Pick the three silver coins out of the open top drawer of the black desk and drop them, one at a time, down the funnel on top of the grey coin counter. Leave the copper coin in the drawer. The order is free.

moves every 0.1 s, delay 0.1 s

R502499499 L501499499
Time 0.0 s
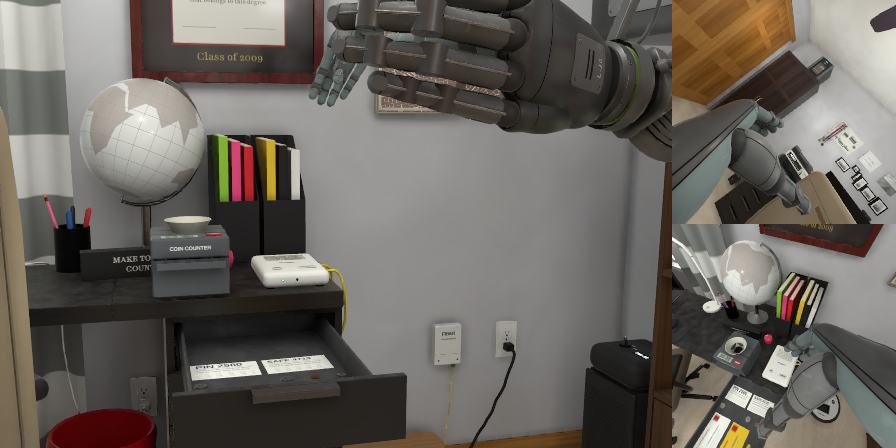C508 R495486605467589469468520592114t518487647i525624648m505625649r485625645l467623622e574440664 L509483385404492528526514595114t518513647i525376648m505376649r485375645l467377622e644526409

Rm500498500
Ri497500500m500477498r500488501l500497501
Ri495500500m500448482r500451492l502474508
R501498500i494500499m502436454r502430465l507437495 L502500499
Rm503455450r503442437l509429462
Ri498502499m502481465r503473449l506455446
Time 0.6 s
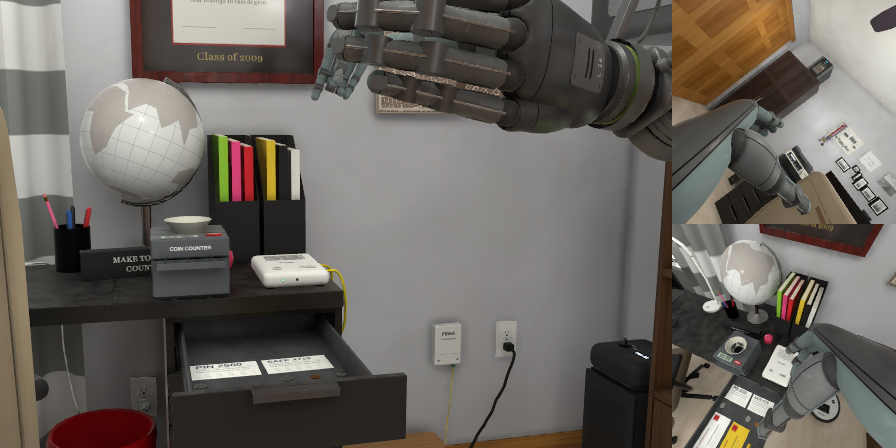C508 R495486605467589469468521592086t518487647i519621649m506561616r486561622l471573626e574440664 L509483385404492528526514595114t518513647i525376648m505376649r485375645l467377622e644526409

Rl501488458
Rm500499492l500500484
Ri499500500m500500494r500501495l500501493
R502501499499502500500t500503501i500496500
R502503499496505500500t500507501i500493500
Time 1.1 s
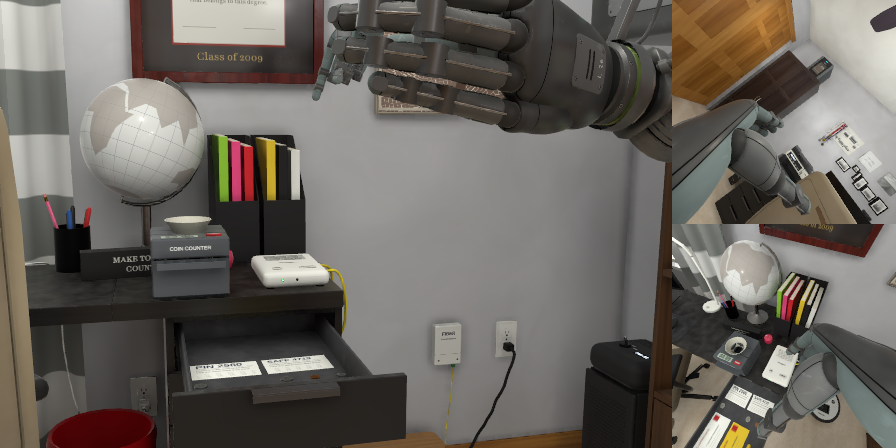C508 R495486605467589469468520592081t518487647i518620649m507552589r488547581l474546573e574440664 L509483385404492528526514595114t518513647i525376648m505376649r485375645l467377622e644526409

R502507499493509501500t500510501i500491500
R503510499491513501500t500511500i500490500
R503513498489516500500t500510500i500490500
R503515498487518500500t500510500i500489498
R502517497487519500500t500510500i500490492
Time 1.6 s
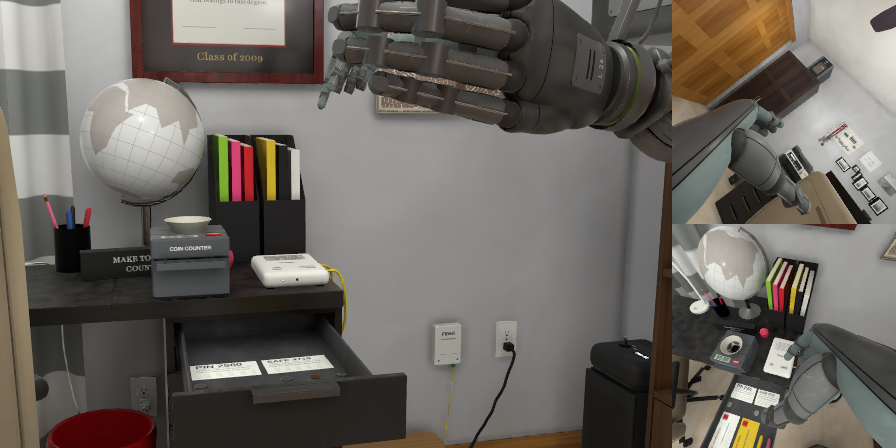C508 R495489605462586465480530594060t518501648i518606649m507552588r488548579l474546571e574444663 L509483385404492528526514595114t518513647i525376648m505376649r485375645l467377622e644526409

R503518497487520500500t500510495i500490486
R503518497487520499500t500511488i501491483
R503519497487520499500t500510484i501491489
R503520497487519498500t500507487i501491495
R503521497487519498500t501507491i501490499
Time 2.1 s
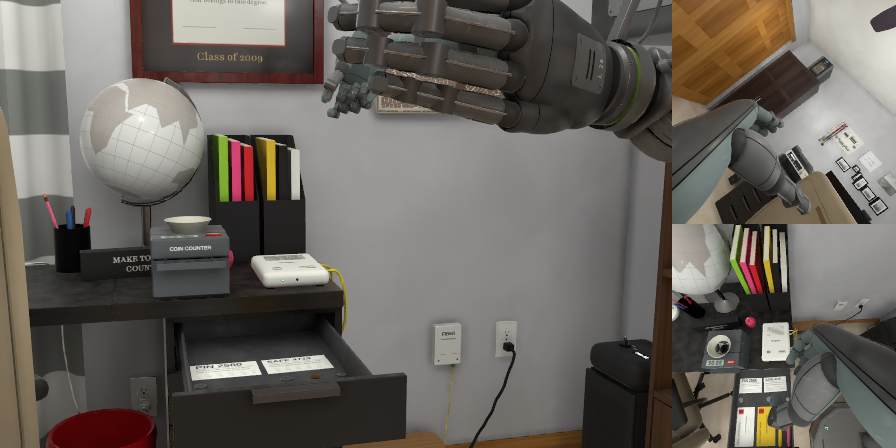C508 R495498603451578461510549586032t519520634i519587630m507552588r488548579l474546571e576454661 L509483385404492528526514595114t518513647i525376648m505376649r485375645l467377622e644526408

R503521496488519497500t502508495i501494499
R503523496488520497500t502509498i501495500
R503524494488520496500t501508499i501495500
R503526494488520496500t500507500
R503527494488520495500t499499499i500498499r500500499
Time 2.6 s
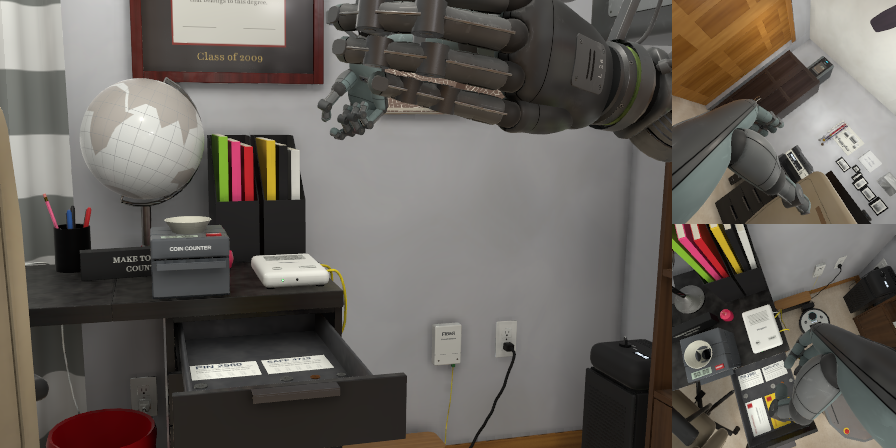C508 R496507602443573463535563569014t521532628i521577630m507552588r488548579l474546571e577465657 L509483385404492528526514595114t518513647i525376648m505376649r485375645l467377622e644526408

R503529493488520494500t500505497i501492496m500500497r500500497l501501498
R503531492488519494500t500499500i499500500m500501500r500500499l501500500
R502533491489519493500t501502501i500501501m500500501r500500501
R502535491489519492500t500501501i500500501r500500501l500500501
R503537489489519491500t500507498i501493497m500500497r500501497l500501497
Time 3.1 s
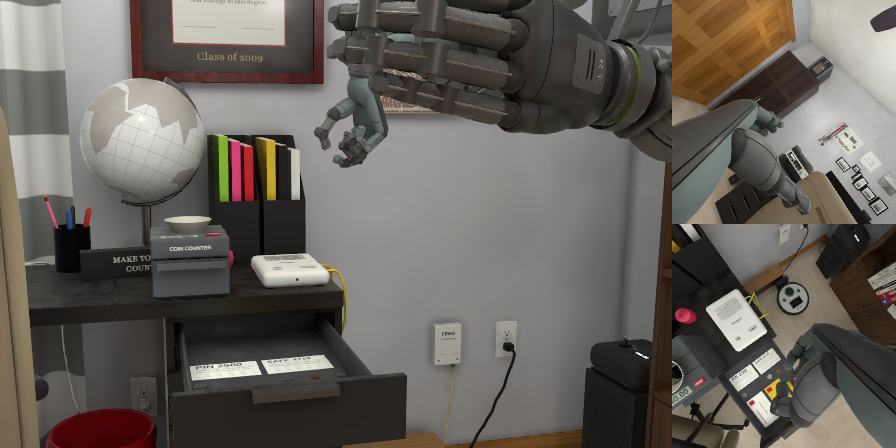C508 R496521599440573467558568544011t521535628i521575629m507552588r488548578l475546571e579478650 L509483385404492528526514595114t518513647i525376648m505376649r485375645l467377622e644526409

R503539488489519491500t500501500i500501500m500500501r500500501l500501500
R504541487490519490500m500500501r500500501l500500501
R503541487490519490500
R503540486491519489500
R503537486492519489500
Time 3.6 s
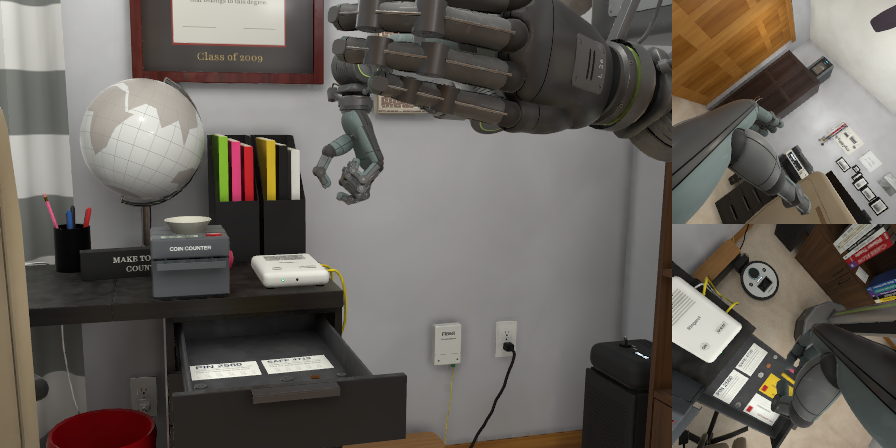C508 R497538595442576472576563515009t521536628i521575629m507551588r488548579l474547571e580492640 L509483385404492528526514595114t518513647i525376648m505376649r485375645l467377622e644526409

R503535486493519489500
R503532486493519489500
R503529487494520489500
R503526487495520489500
R502523488496520488500
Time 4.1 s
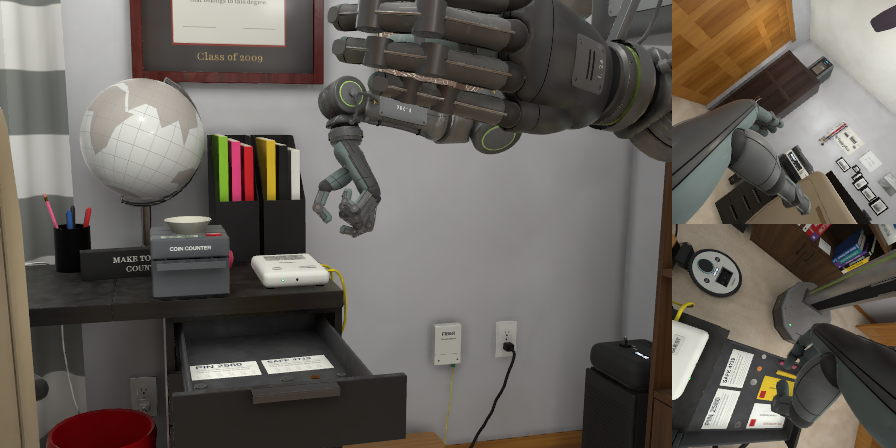C508 R498553589448583480585550486009t521536628i521575629m507551588r488548579l474547571e579502629 L509483385404492528526514595114t518513647i525376648m505376649r485375645l467377622e644526409

R502521489496520488500
R502519489497520488500
R501517490498520488500
R501516490498520488500
R501515491499520488500
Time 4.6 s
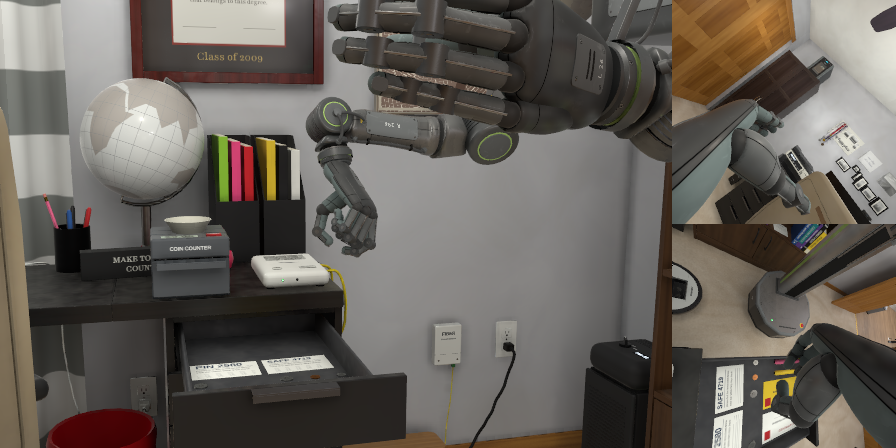C508 R499563585459591490585533458009t521536628i521575629m507551588r488548579l474547571e575507621 L509483385404492528526514595114t518513647i525376648m505376649r485375645l467377622e644526409

R500514492499520488500
R500512492500520488500
R500511493500520488500
R500511493500520487500 L501499500
R500510493501520487500
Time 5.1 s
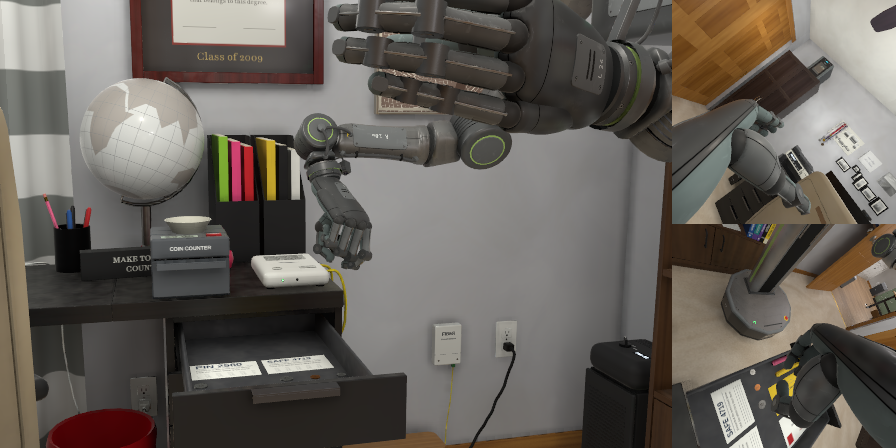C508 R499569583475597499573519434009t521536628i521575629m507551588r488548579l474547571e571509615 L509483385404492528526514595114t518513647i525376648m505376649r485375645l467377622e644526409

R500510494501519486500
R500508494501519487500
R500508494502519486500
R500508494502519486500
R499508495502518486500
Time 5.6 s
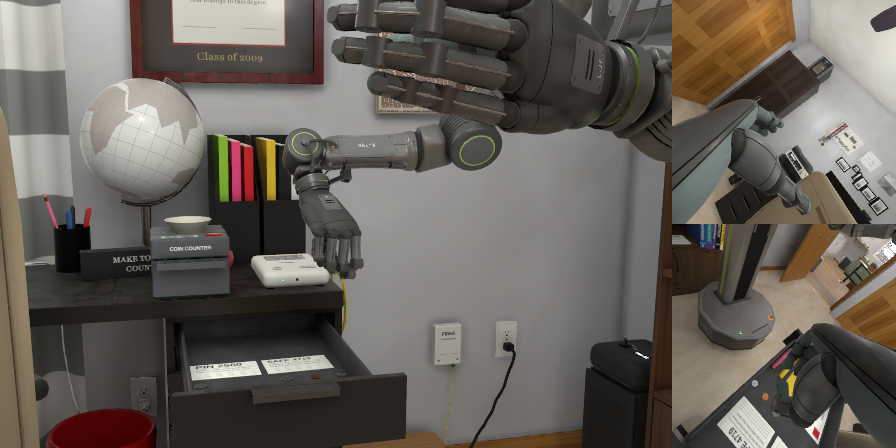C508 R500574580496600506554507416009t521536628i521575629m507551588r488548579l474547571e565509610 L509483385404492528526514595114t518513647i525376648m505376649r485375645l467377622e644526409

R499507496502518486500
R499506496502516486500
R500505497503515487500
R500504497502512489500
R500503498502510492500
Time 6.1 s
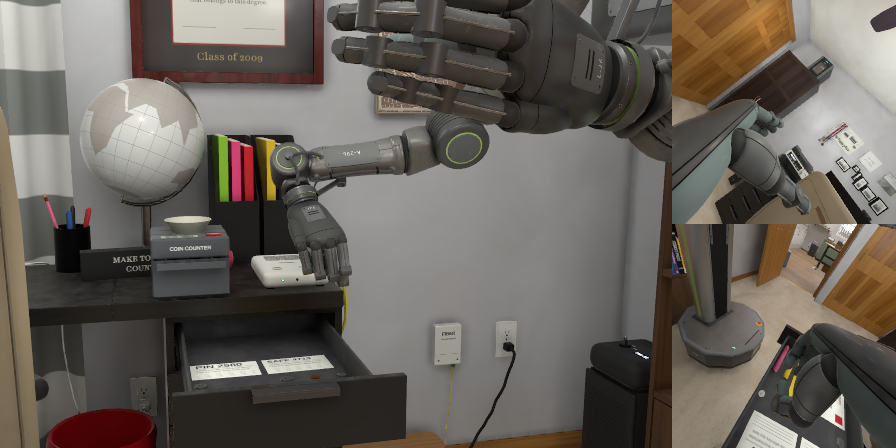C508 R500577579518598507533501406009t521536628i521575629m507551588r488548579l474547571e558508606 L509483385404492528526514595114t518513647i525376648m505376649r485375645l467377622e644526409

R500501498501506495500
hold
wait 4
R502499500
hold
hold
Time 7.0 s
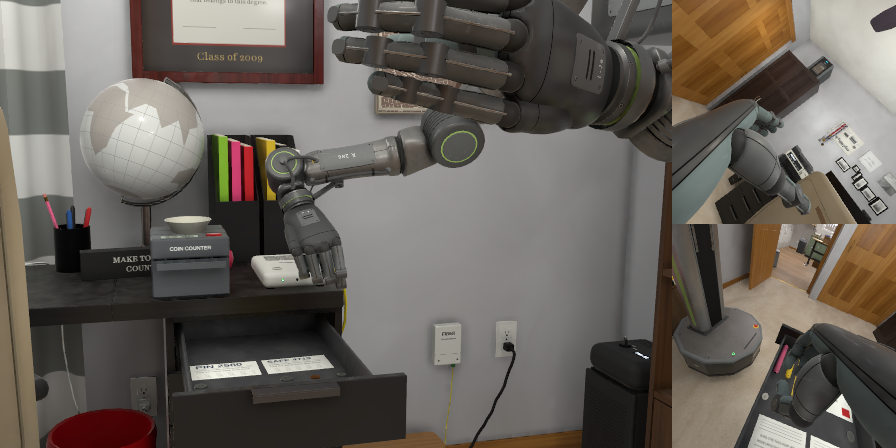C508 R500578578525597507526500403009t521536628i521575629m507551588r488548579l474547571e556507604 L509483385404492528526514595114t518513647i525376648m505376649r485375645l467377622e644526409

hold
hold
R501503499e498504499 L501503499e498504500
R501509499e498511499 L501510499e498511500
R501518499e498519499 L501519499e499519500
R501525500e498524498 L501526500e500525501
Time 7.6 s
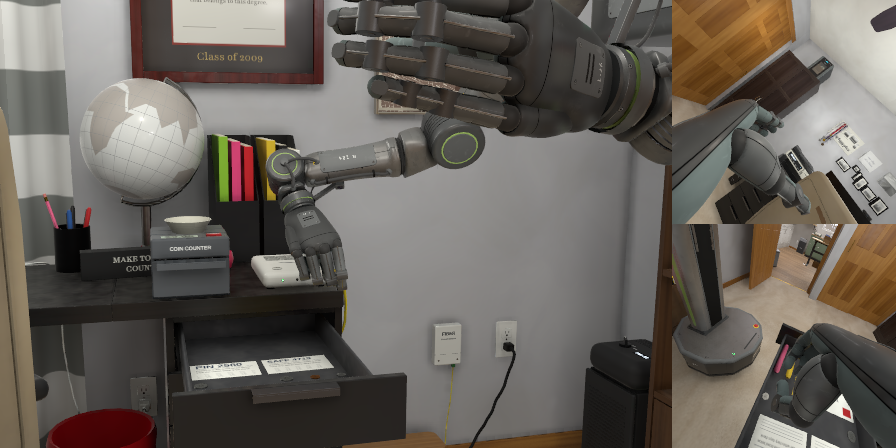C508 R500579578525597507526500403009t521536628i521575629m507551588r488548579l474547571e556509604 L509484385404492528526514595114t518513647i525376648m505376649r485375645l467377622e644527409

R501531500e497527497 L502531500e500527502
R501531500e497527497 L502531500e500528502
R501528499e498527498 L502529500e500527501
R501525500e498526499 L501526499e498527500
R501525500e499526499 L501526499e498526500
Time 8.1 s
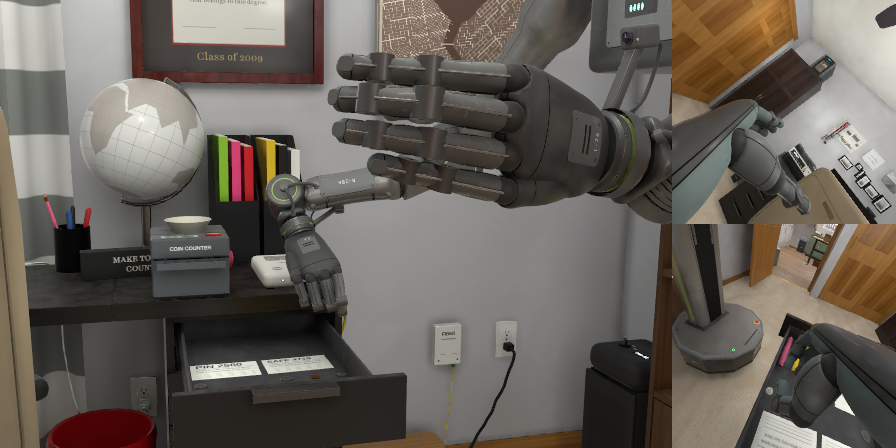C508 R500592578525597507526500403009t521536628i521575629m507551588r488548579l474547571e555520604 L509496385404492528526514595114t518513647i525376648m505376649r485375645l467377622e644538409

R501525500e499526499 L501525499e498526499
R501525500e498526499 L501526500e499526500
R501525499e498526499 L501525500e499526500
R501524500e499526499 L501524500e498526500
R501524500e499526499 L501524500e498526499
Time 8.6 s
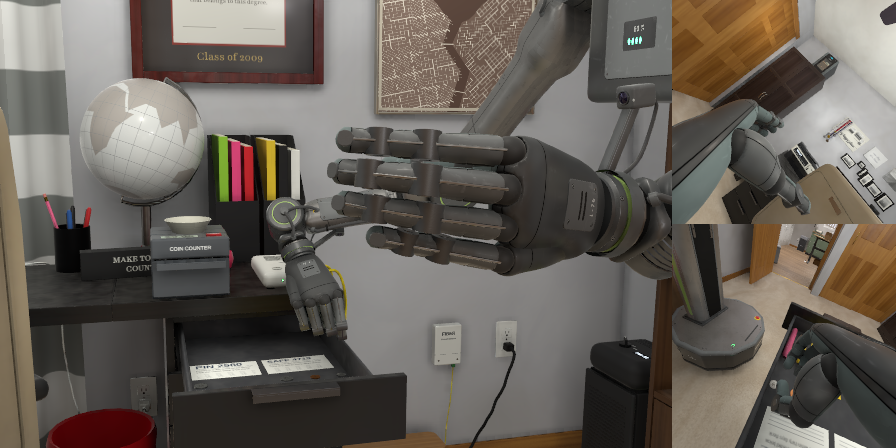C508 R501603578525597507526500403009t521536628i521575629m507551588r488548579l474547571e555531604 L509508385404492528526514595114t518513647i525376648m505376649r485375645l467377622e644549410

R501522500e499526500 L501522499e498526498
R501517500e500524502 L502517499e497524497
L502509499
L501503500
L501500500
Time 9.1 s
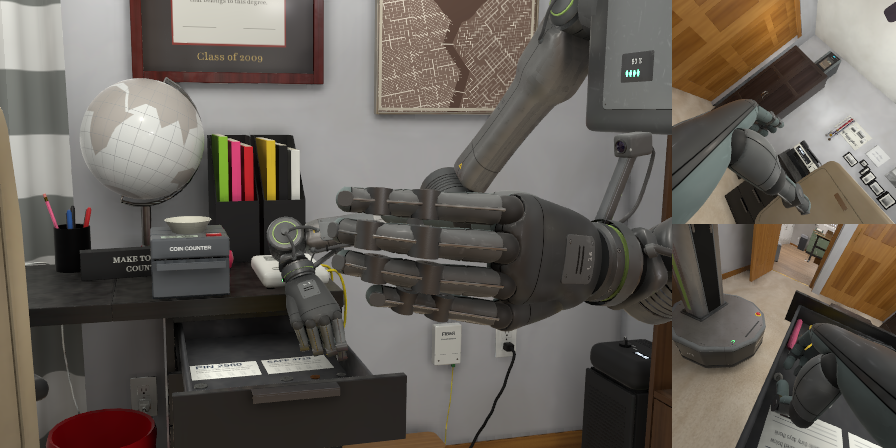C508 R501611578525597507526501403009t521536628i521575629m507551588r488548579l474547571e556541604 L509516385404492528526514596114t518513647i525376648m505376649r485375645l467377622e644559409

hold
hold
hold
R503506496498501505500
R505513493496501510500
R507518492495501513500
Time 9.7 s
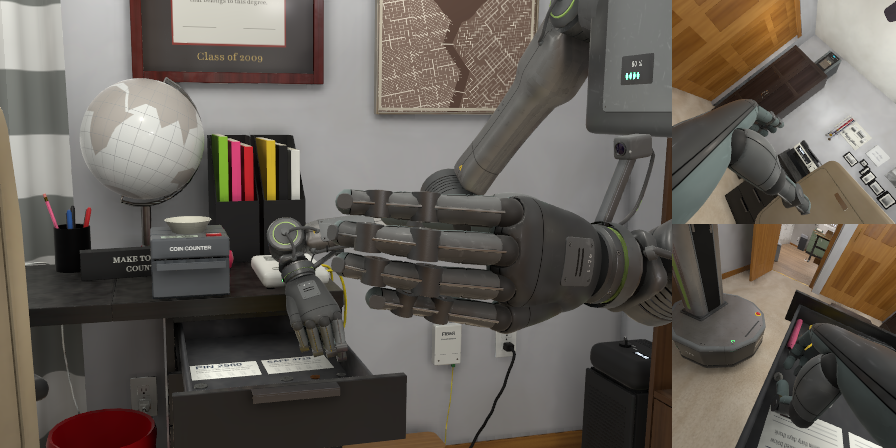C508 R500612578524597507526500403010t521536628i521575629m507551588r488548579l474547571e556541605 L509516385404492528526514595114t518513647i525376648m505376649r485375645l467377622e644560409

R506517492495501513500
R504513495
R502509497
R500506499
R501504500500500501500
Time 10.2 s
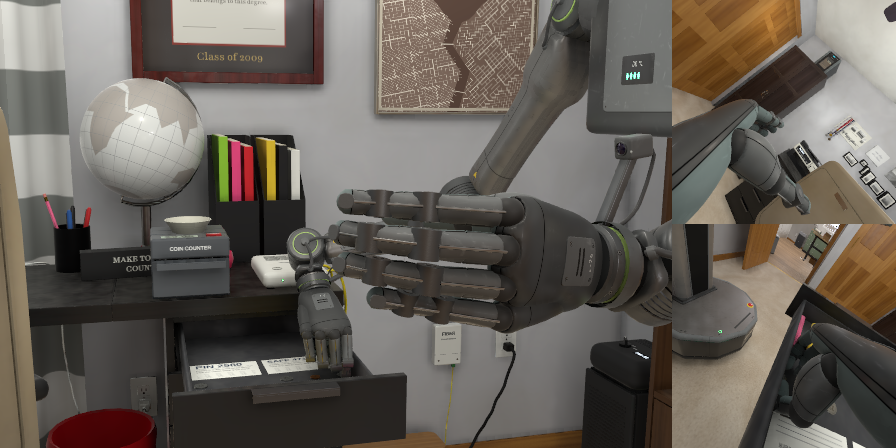C508 R502619575510600501525498403010t521536628i521575629m507551588r488548579l474547571e565545606 L509516385404492528526514595114t518513647i525376648m505376649r485375645l467377622e644560409

R501503500
R501502500
hold
R501502500t500500501
Ri499500501
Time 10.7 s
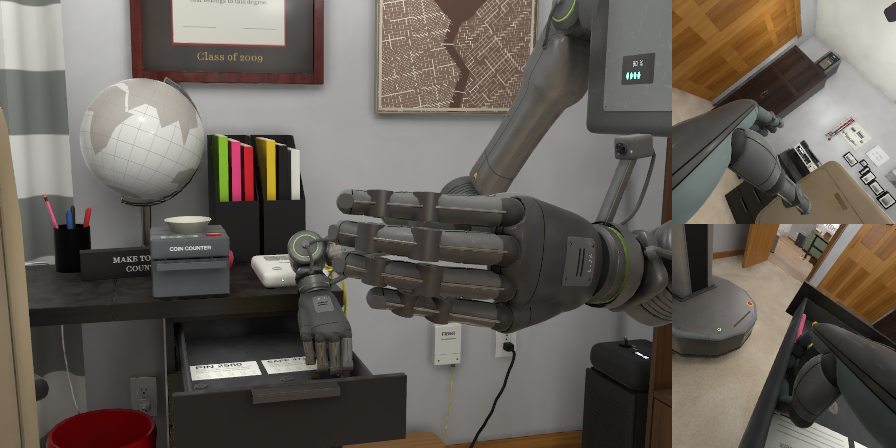C508 R502620575509600501525498403009t521537627i521575629m507551588r488548579l474547571e565545606 L509517385404492528526514595114t518513647i525376648m505376649r485375645l467377622e644560409

Rt500499502
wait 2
Rt500502501i500497501
R501501500t500504501i501496501
Ri501495500
R501500500i501495500
Rt500502500i500495500
Rt500497500i499500500
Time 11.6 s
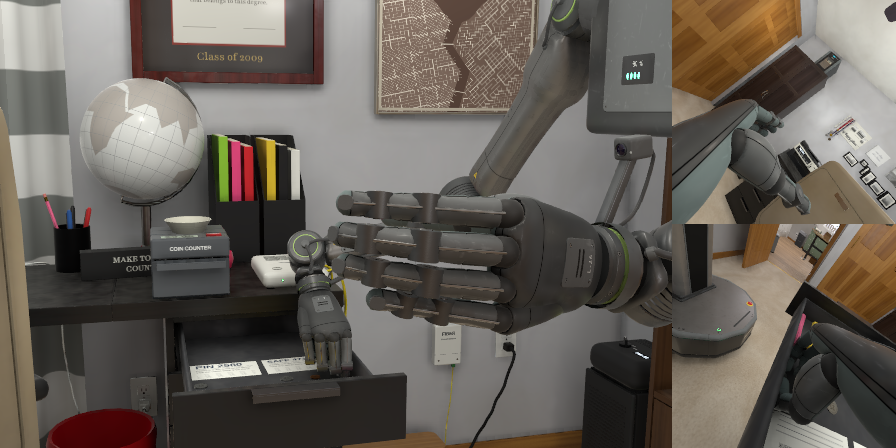C508 R501619575509600501525498403003t521540628i522570630m507551588r488548579l474547571e565545606 L509517385404492528526514595114t518513647i525376648m505376649r485375645l467377622e644560409

Rt500500499i500498499m500500499r500500499l501500499
Rt500502498i500497498m500500496r500500496l501500497
Rt500504499i501496499
Rm500500496r500500496l501500497
Rm500500496r500500497l501500497
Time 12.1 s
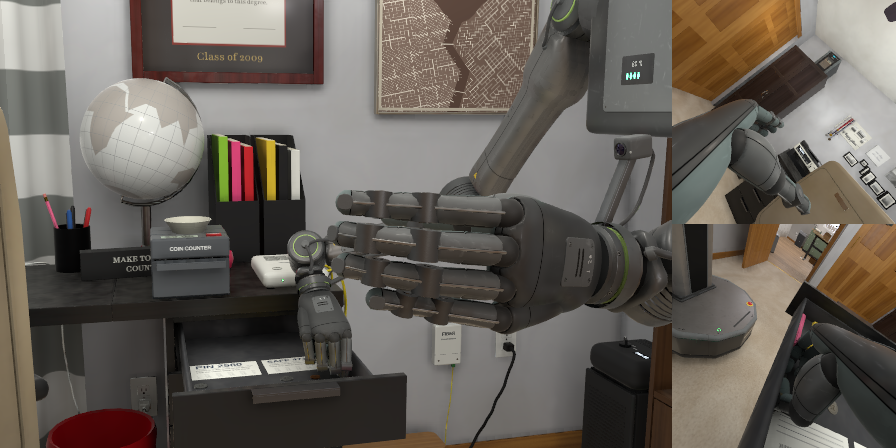C508 R501620575509600501525498403003t521539627i522569629m507552585r488548576l475547568e565545606 L509517385404492528526514595114t518513647i525376648m505376649r485375645l467377622e644560409

Rm500500496r500500497
Ri500496498m500500496r500500497l500500497
hold
R500498500m500501497r500501497l500501498
R499494500
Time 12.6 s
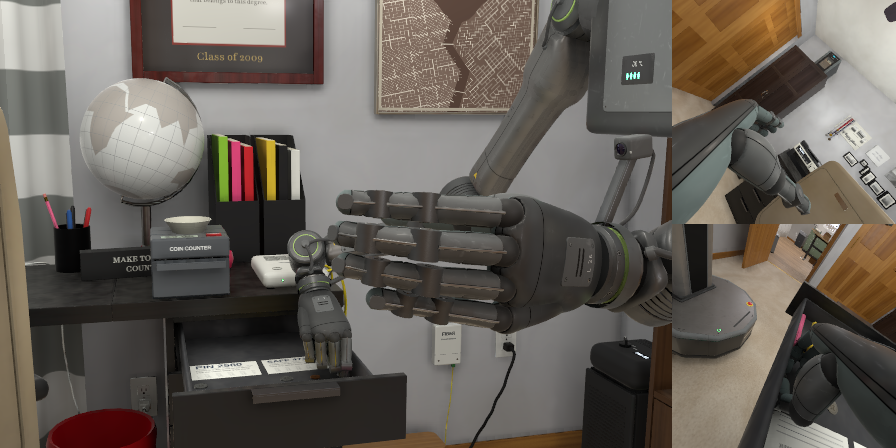C508 R502619575509600501525498403003t520540628i522569630m507552579r489548571l475547564e565545606 L509516385404492528526514595114t518513647i525376648m505376649r485375645l467377622e644560409

R498487501500500501500
R494475503500502504500t501502499i501497499r499502499l500501499
R491464505500504507500m500500502r499501501l500500501
R486455508501507512500m500500503
R481449510501509516500i500498499r500500502
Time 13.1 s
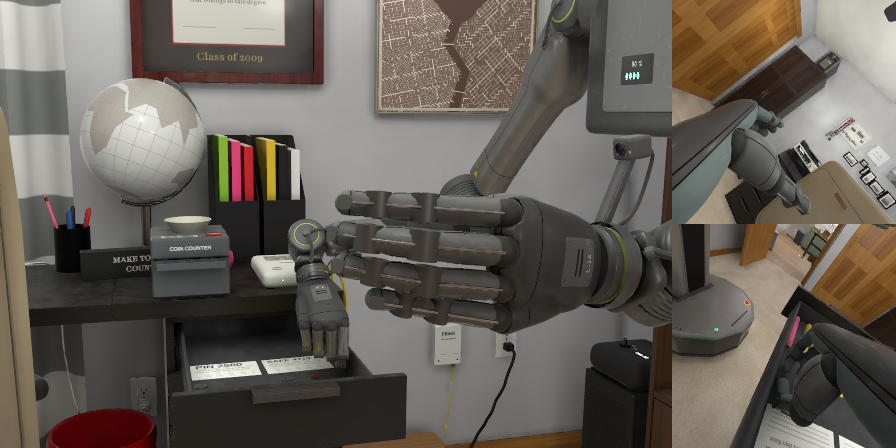C508 R499613576506600501523499403004t521539628i522569630m507553577r488549569l474548563e566544610 L509517385404492528526514595114t518513647i525376648m505376649r485375645l467377622e644560409

R477446513501510519500m500500502l501500501
R473445514500511521500t500504499i500497499
R469446517501511521500
R466447519501511521500i500496498m500500499r500500499l500500499
R464448520501511521500t501505498i501495497m500500498r500501498
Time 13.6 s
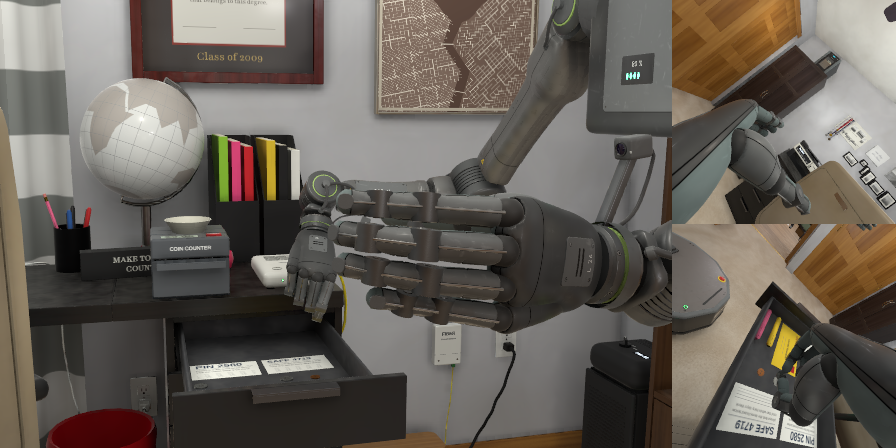C508 R488591581480598503508505400003t521540628i522569630m508552580r488549571l475548565e573536626 L509516385404492528526514595114t518513647i525376648m505376649r485375645l467377622e644560409

R462450522501511521500m500501497l500501498
R461453523501511522500r500501498
R459455524501511522500
R459457524501511522500
R458459525501511522500
